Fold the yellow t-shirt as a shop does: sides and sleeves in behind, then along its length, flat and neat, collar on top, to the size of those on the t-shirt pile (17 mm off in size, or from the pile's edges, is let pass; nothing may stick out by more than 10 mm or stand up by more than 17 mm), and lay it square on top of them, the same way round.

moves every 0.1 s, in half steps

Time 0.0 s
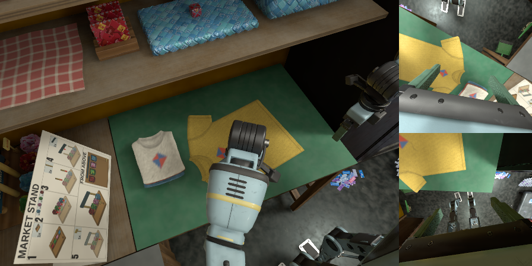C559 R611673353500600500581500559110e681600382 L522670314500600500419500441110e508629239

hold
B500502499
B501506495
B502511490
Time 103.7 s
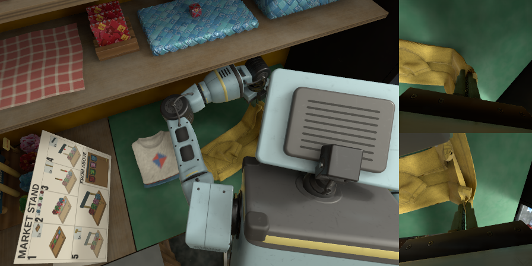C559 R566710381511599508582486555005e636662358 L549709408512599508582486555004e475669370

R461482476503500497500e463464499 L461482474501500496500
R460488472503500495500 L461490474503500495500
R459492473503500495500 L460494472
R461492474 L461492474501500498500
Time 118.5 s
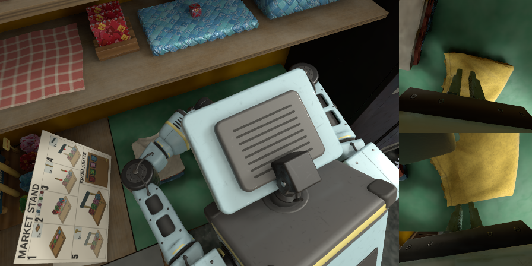C559 R518726346500600500583500556017e578661394 L501726374500600500583500556017e451674315

B499500482
B498500464
B497501449
B496501441
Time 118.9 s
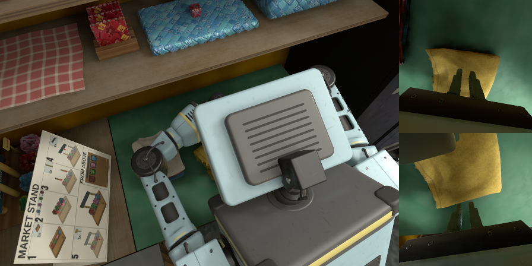C559 R528726350500600500589500546017e591661391 L515726379500600500589500546017e456674324

B496501442
B497500450
B498500464
B499500483
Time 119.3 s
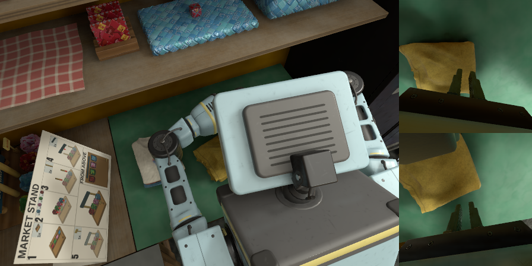C559 R541726353500600500594500533017e610661384 L531726383500600500594500533017e467674338

hold
hold
R501502504500498502528 L500502502500498502528 B500500499
R503504507500496502500 L499504506500496502500
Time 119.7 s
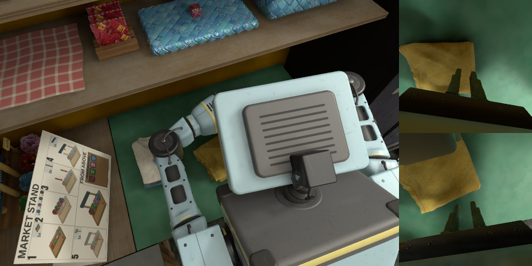C559 R541726353499600500594501534031e612661384 L531726383499600500594501534028e468674339

R503508513497492504500 L496508509497492504500
R504510519497488505500 L489510512497488505500
R506512522496486507500 L489512516496486507500
R505514524496484509500 L490514518496484509500
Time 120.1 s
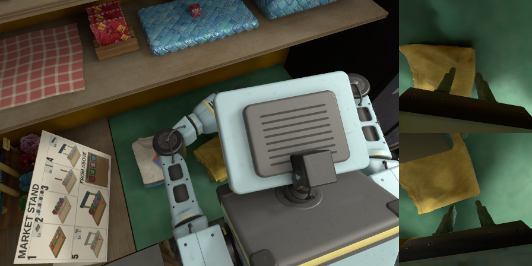C559 R542729357495600497590506543045e617664384 L529728387495600497590506542045e470674340

R507514524494484509500 L490514518494484509500
R507512524494486509500 L488514518494484509500
R505512524496486507500 L488514518496486509500
R504512519496486507500 L491512514498488508500
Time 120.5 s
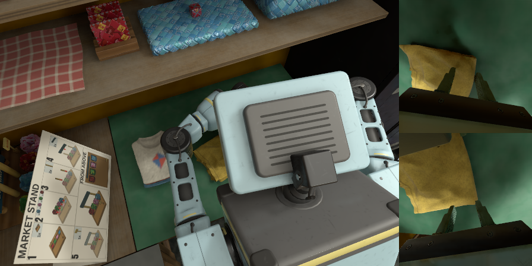C559 R543732363489599493584513552045e624668384 L527731391489599493584514552045e476675342

R503508515497490505500 L494508511499490504500
R502504509 L494504507499494504500
R500502502500498502500
L500500500500500500500
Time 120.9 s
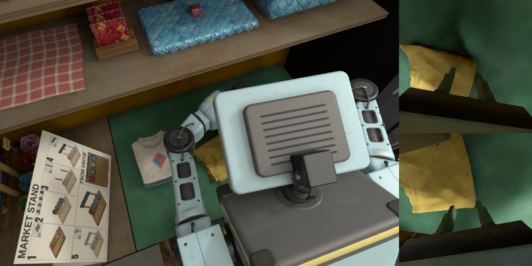C559 R543733364487599491582516555045e627670384 L526732392487599491582516555045e478675342

R500500500
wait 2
R500502500 L500504500
R502506500 L500506500
R502512500 L500512500
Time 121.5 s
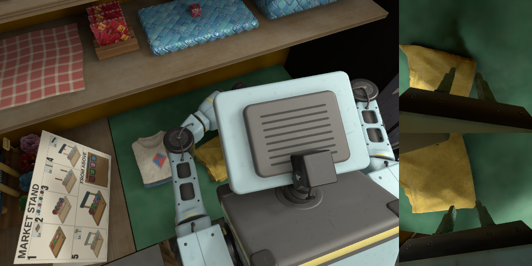C559 R543733364487599491582516555045e627670384 L526733392487599491582515555045e478676342

R502518502 L502518500
R502522502 L502522500
R502522500 L500522500
R502522500 L500522500
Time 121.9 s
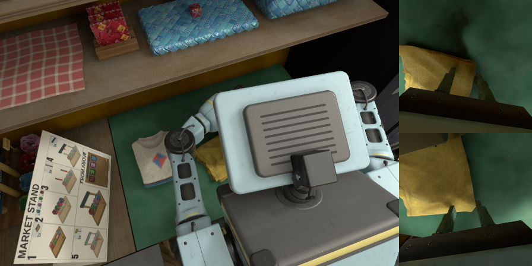C559 R544738364487599491582516555045e627673384 L526737392487599491582515555045e478678342

R502522500 L500522500
R502522502 L500522500
R502520502e498504500 L500520502
R502514500 L500514502
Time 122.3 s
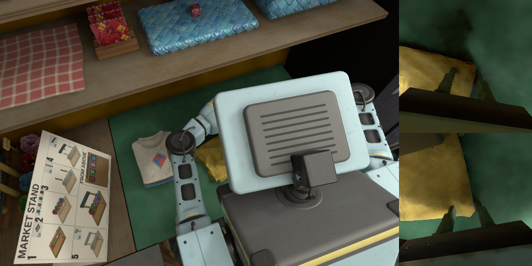C559 R544742365487599491582516555045e627675383 L526742392487599491582515555045e479680342

R500508500 L500508500
hold
hold
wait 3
R500502500 L500504500
